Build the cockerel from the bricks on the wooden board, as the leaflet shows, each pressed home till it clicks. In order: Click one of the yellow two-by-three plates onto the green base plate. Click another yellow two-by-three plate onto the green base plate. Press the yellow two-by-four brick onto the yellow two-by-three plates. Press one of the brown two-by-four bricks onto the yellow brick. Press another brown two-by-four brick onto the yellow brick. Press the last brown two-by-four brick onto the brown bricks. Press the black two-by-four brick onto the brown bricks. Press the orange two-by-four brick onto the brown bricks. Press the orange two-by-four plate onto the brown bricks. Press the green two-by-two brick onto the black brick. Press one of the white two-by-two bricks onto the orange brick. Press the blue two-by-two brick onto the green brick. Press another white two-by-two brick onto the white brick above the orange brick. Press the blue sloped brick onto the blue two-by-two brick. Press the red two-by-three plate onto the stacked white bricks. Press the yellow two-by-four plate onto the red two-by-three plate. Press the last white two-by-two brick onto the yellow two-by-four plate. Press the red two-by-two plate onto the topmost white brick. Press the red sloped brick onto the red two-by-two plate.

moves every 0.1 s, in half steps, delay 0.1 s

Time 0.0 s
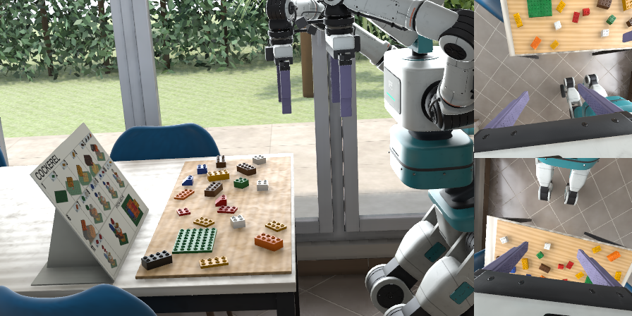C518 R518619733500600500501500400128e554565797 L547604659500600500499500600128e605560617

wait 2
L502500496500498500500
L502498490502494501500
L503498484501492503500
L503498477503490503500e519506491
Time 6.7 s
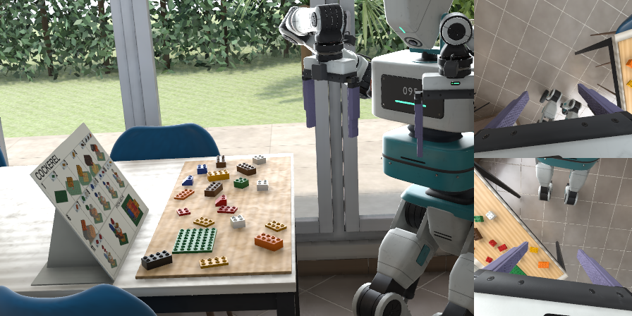C518 R544619662500600500564500423128e530565735 L604623615500600500402500520128e670589606

B500500569
B500500564
L498500499 B500500559
R497500501 B500500552
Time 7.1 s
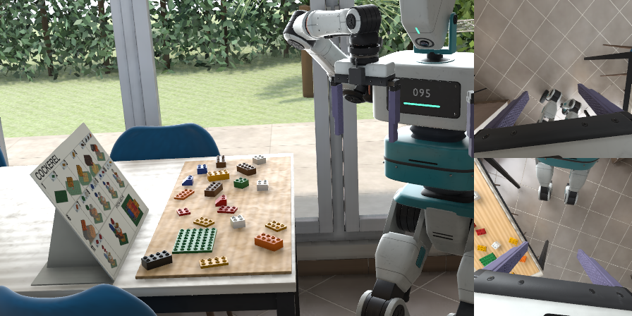C518 R563619644500600500581500441128e533565710 L632623612500600500400500496128e702589621

B500500545
B500500537
B500500529
L497500501 B500500521
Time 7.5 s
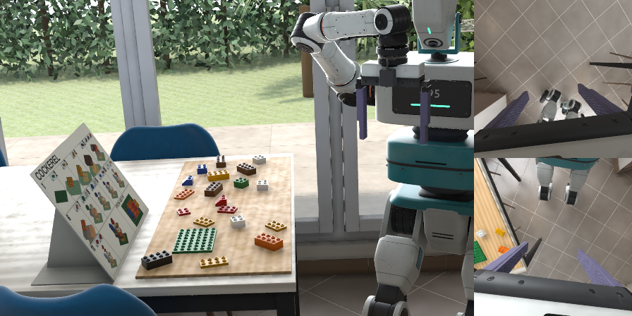C518 R574619637500600500587500451128e536565700 L647623614500600500401500484128e712589628

B500500512
R497500501 B502500504
B508500500
B517500499
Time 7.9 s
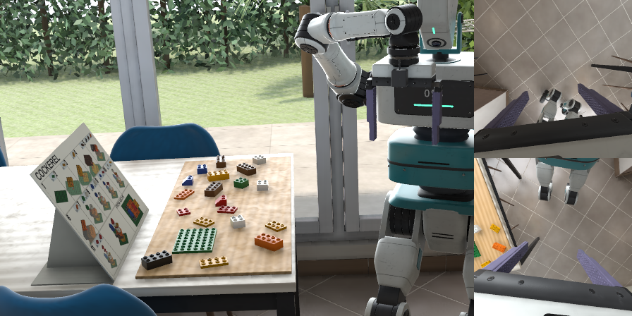C518 R578619635500600500589500455128e537565696 L651623615500600500402500480128e716589632

B528500500
B538500500
B547500500
B553500500
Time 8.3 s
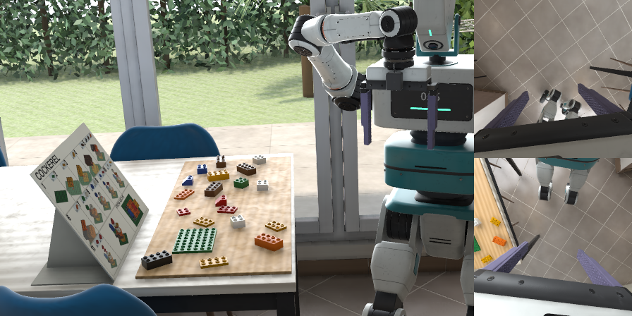C518 R572619625500600500589500455128e531565686 L646623604500600500402500480128e711589621

L499500497 B558500500
B563500500
B565500500
B566500500
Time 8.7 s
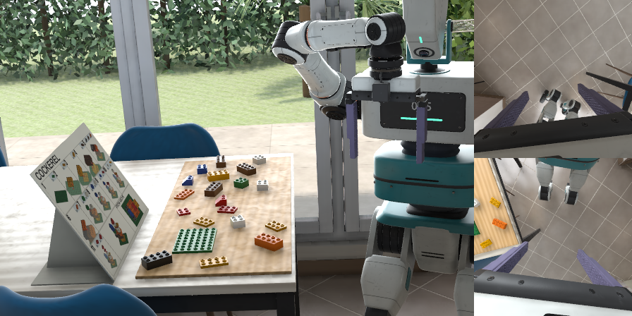C518 R560619602500600500589500455128e520565663 L634623581500600500402500480128e699589598

B565500500
B562500500
B557500500
B552500500
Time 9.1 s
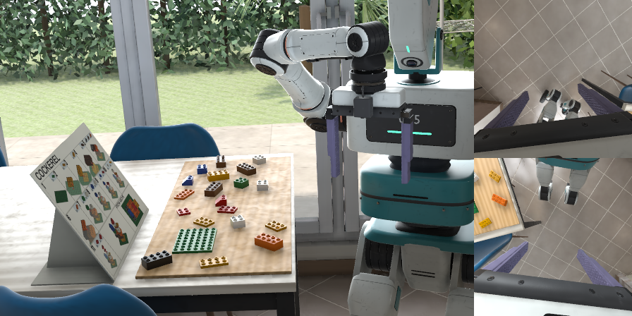C518 R547619575500600500589500455128e507565637 L621623555500600500402500480128e686589572

B545500500
B537500500
B527500500
B517500500
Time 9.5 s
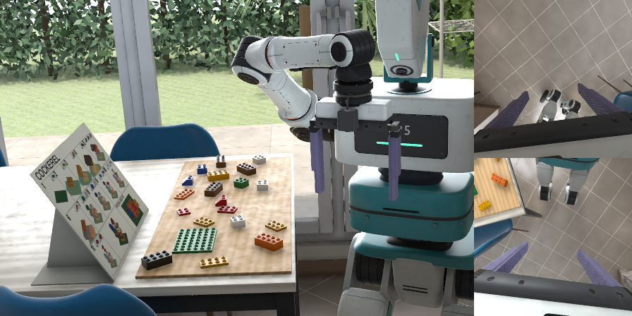C518 R538619557500600500589500455128e497565619 L612623536501600500402501480128e677589554

hold
B501500496
B500500489
B500500480
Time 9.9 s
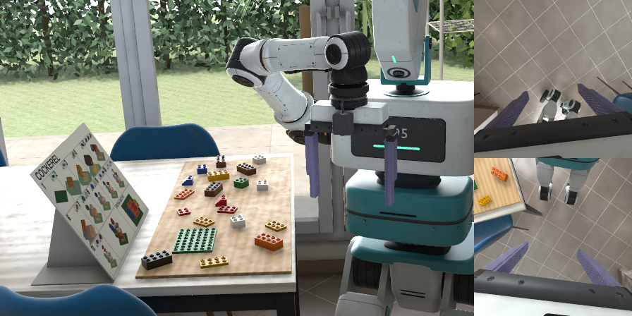C518 R536619554500600500589500454128e495565615 L609623533500600500402500481128e674589550

R498500499 B500500470
L497500501 B500500462
B501500455
B501500448
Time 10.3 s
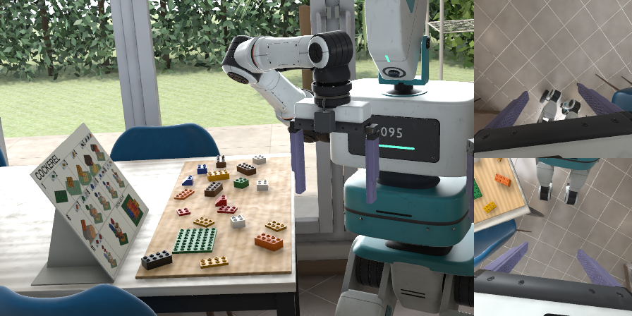C518 R526619560500600500584500445128e491565627 L597623531500600500400500491128e661589540

R497500501 B500500441
B500500435
R499500502 B500500430
B500500427
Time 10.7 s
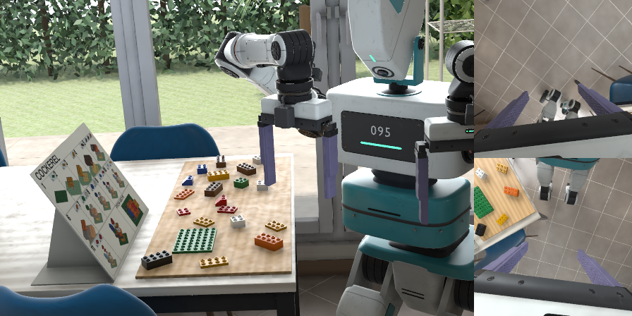C518 R509619573500600500572500430128e488565647 L574623531500600500400500510128e637589527

B500500424
B500500422
L497500501 B500500420
B500500420
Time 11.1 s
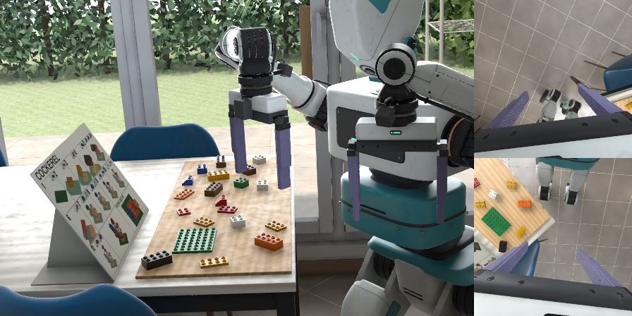C518 R493619594500600500553500415128e490565671 L546623538501600500406501533128e606589519

B500500422
B500500424
B500500426
B500500430
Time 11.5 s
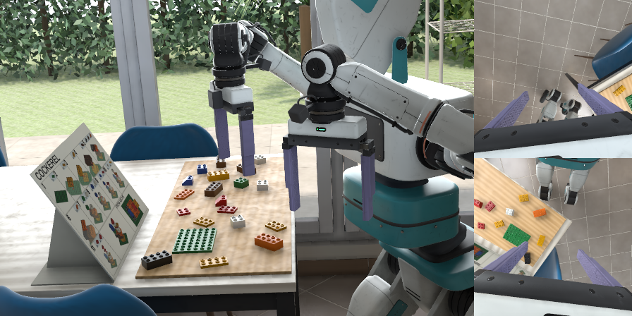C518 R483619615500600500534500406128e495565688 L522623549501600500415501553128e581589518

B500500435
L503500499 B500500441
B500500448
B500500455
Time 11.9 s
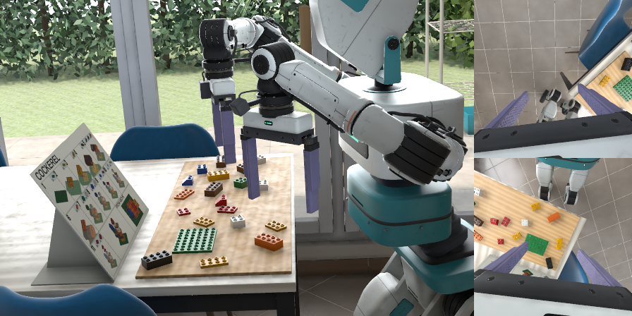C518 R477619639500600500512500401128e507565709 L501623566501600500429501570128e549589523

R501500498 B500500462
L501500498 B500500470
B500500479
B500500488
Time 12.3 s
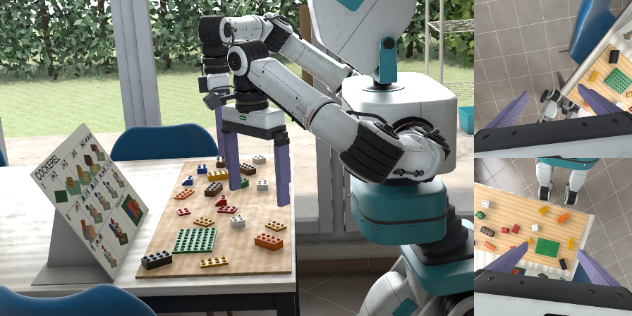C518 R477619651500600500501500400128e513565716 L493623576500600500437501578128e537589527

R501500498 L501500498
hold
hold
hold
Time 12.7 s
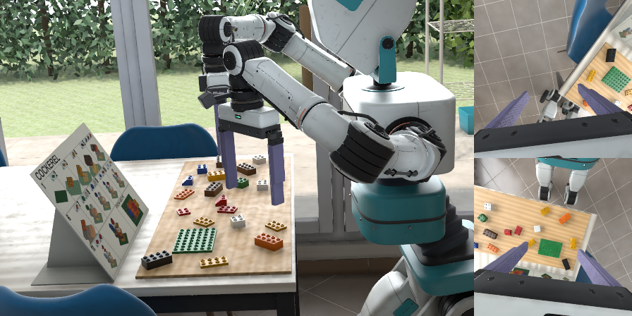C518 R477619652500600500500500400128e513565717 L492623577500600500438500578128e537589527

R512518507500492500460
R525540513500484500460
R535562519500476500460
R544576523500470500500
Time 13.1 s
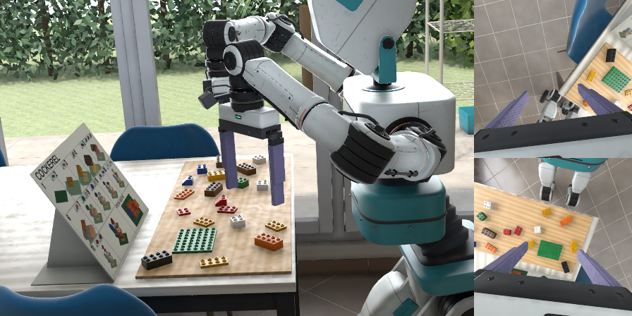C518 R481625654500600500508500400128e513567723 L492623577500600500438500578128e537589527

R554588527501466498500e496524550
R559594530501462498500
R559596530500462500500
R557596529500462500500
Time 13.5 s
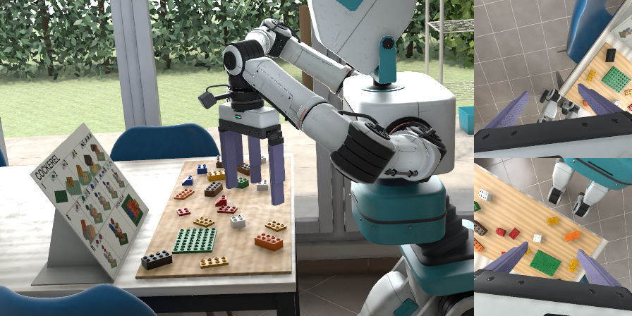C518 R491643660500600500532500405128e512572732 L492623577500600500438500578128e537589527

R552592527501466498460e492534529
R544584523501472498460e491530520
R530570515501480498465e490528513
R518554508501488498500e489524504
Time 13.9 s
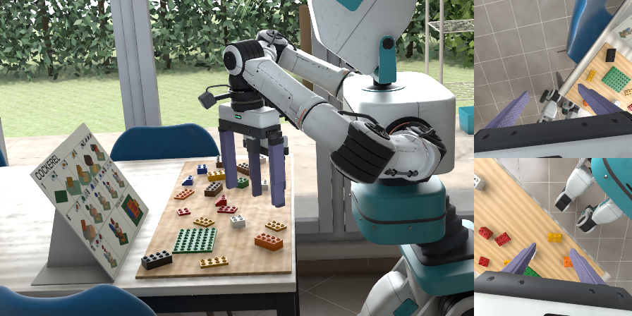C518 R502663666499600500555500417088e510580738 L492623577500600500438500578128e537589527

R507530503500496500500e495514502
R502512501e497504501
hold
hold
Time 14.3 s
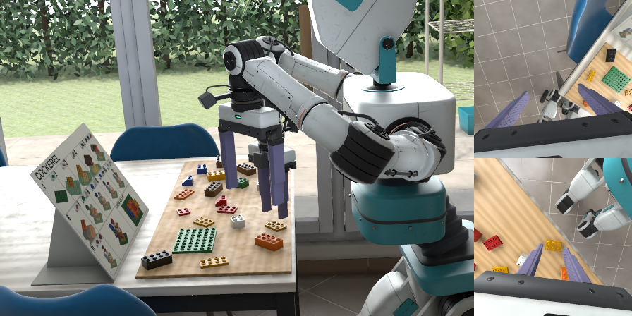C518 R505671667500600500560500420053e508583739 L492623577500600500438500578128e537589527

hold
hold
R500524500
R501544498
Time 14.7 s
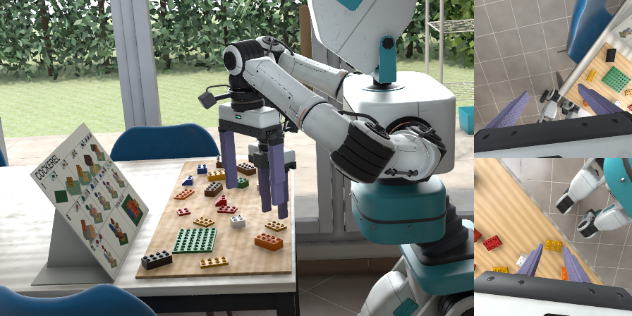C518 R505673667500600500559500420053e508584738 L492623577500600500438500578128e537589527

R501536498
R500514500
hold
hold
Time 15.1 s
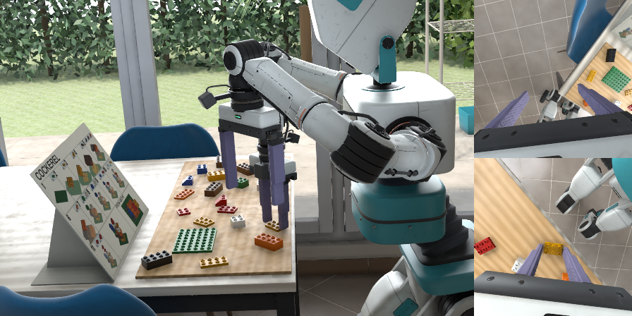C518 R505678667500600500559500420053e506586738 L492623577500600500438500578128e537589527

R500500500
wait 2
R500500500500500500460
R500500500500500500460
R500500500500500500460
R500500500500500500460
R500500500500500500490
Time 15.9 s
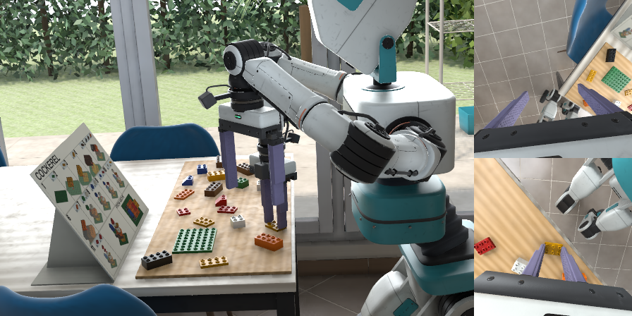C518 R505678667500600500559500420041e506586738 L492623577500600500438500578128e537589527

R500500500500500500490
R500492500500500500490
R500474500
R482460497500506500500
R454458491500518500500e506482496
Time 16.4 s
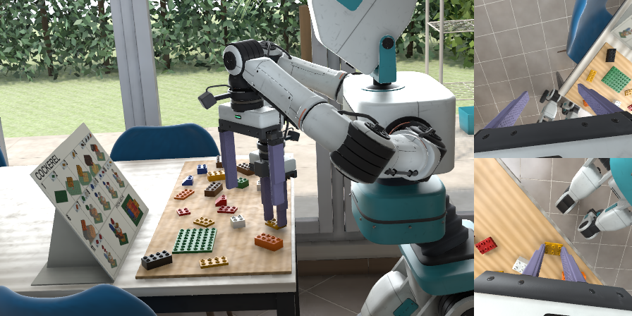C518 R505675667500600500559500420041e507585738 L492623577500600500438500578128e537589527

R424470485499528497500e497490481
R399484481500536500500
R387494480500542500500
R382498480501544503500
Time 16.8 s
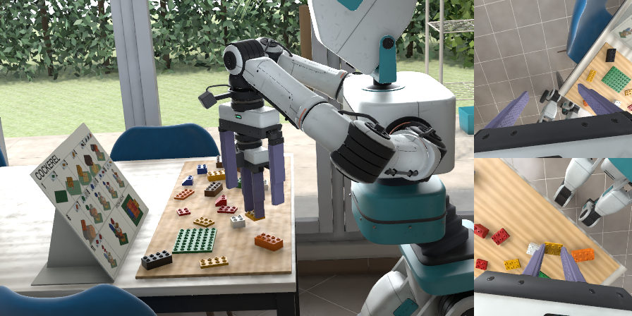C518 R489668663501600500542499409041e506584734 L492623577500600500438500578128e537589527

R383500478501544503500
R389504479501542503500
R401508482500536504500e485520439
R419516487498530504500e487520444
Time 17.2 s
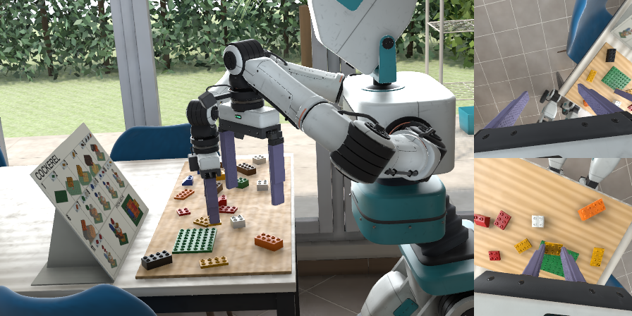C518 R461668658502600500507500400041e500590718 L492623577500600500438500578128e537589527

R441520490499522502500e491524459
R467526495501512503500
R486522496
R496512498
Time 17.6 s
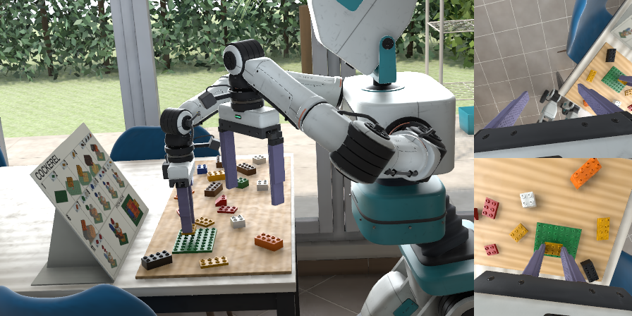C518 R451672656501600500493500400041e499594712 L492623577500600500438500578128e537589527

hold
hold
hold
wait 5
R502504501
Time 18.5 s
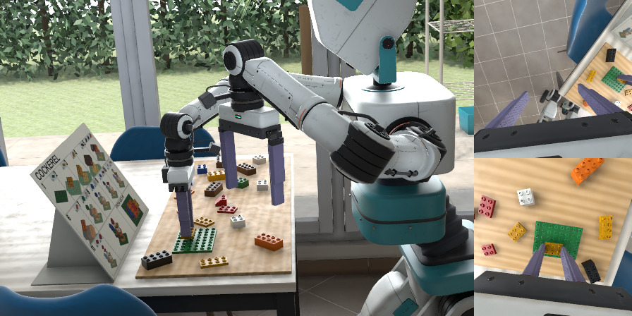C518 R450674656500600500493500400041e499595711 L492623577500600500438500578128e537589527

R503508499
R502508501
hold
R500504500
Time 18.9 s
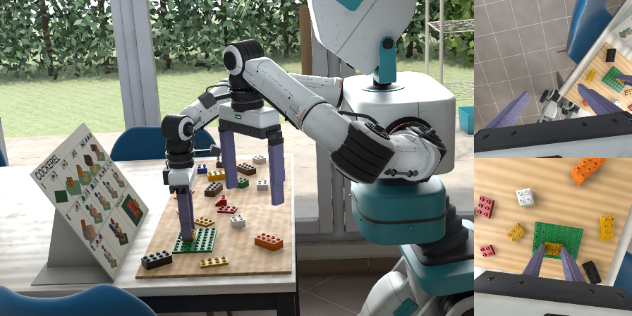C518 R451675656500600500493500400041e499595712 L492623577500600500438500578128e537589527

R500506500
R502508501
R502512501
R502516501
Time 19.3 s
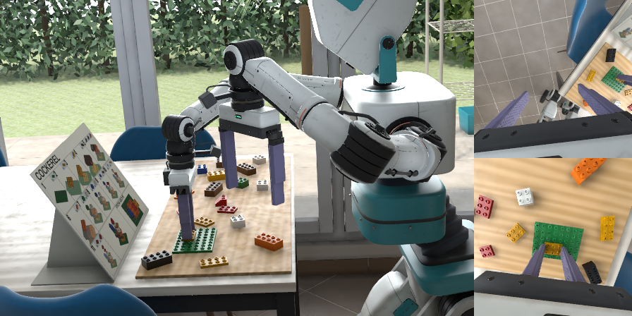C518 R451676656500600500493500400041e499595712 L492623577500600500438500578128e537589527

R504520502
R504524502
R504522502
R504522502502500496500
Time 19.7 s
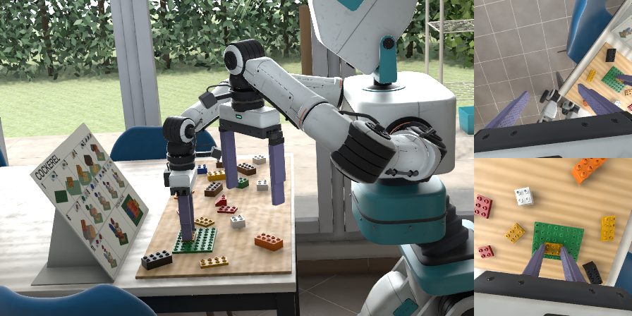C518 R451676656499600500493500400041e499596712 L492623577500600500438500578128e537589527

R504520502
R502510501501500498500
R500502500
R500500500
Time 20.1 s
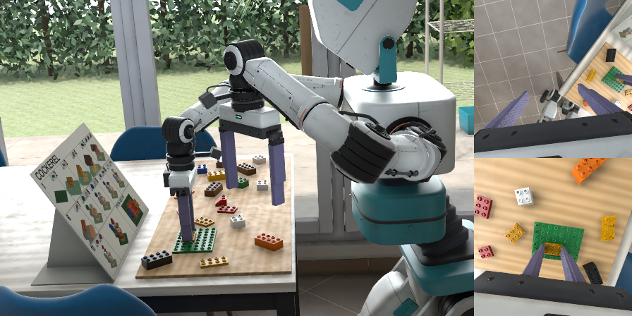C518 R451677656500600500493500400041e499596712 L492623577500600500438500578128e537589527

R500500500500500500500
hold
hold
R500500500500500500513
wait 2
